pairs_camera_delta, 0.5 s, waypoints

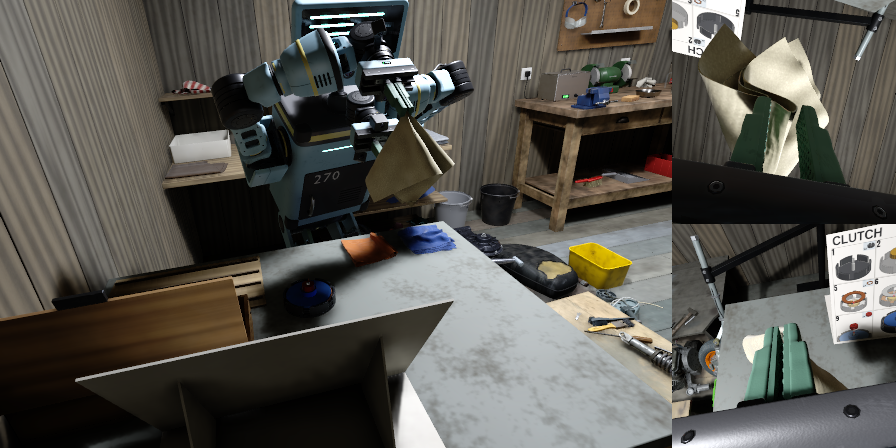R 127 -215 737, 29 80 -53, -95 18 -26, 3. L 120 -131 828, 30 70 -65, 95 -18 24, 22. Base. Camera 558, -7 -91 -42

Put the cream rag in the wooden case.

R: position x=-1 y=-5 z=+0 rotation rx=+0.0 ry=+0.0 rz=+0.1 grip=-3 | L: position x=-8 y=-28 z=+26 rotation rx=-2.9 ry=-4.8 rz=+5.5 | base forward=+0 left=+0 turn_left=+0.0
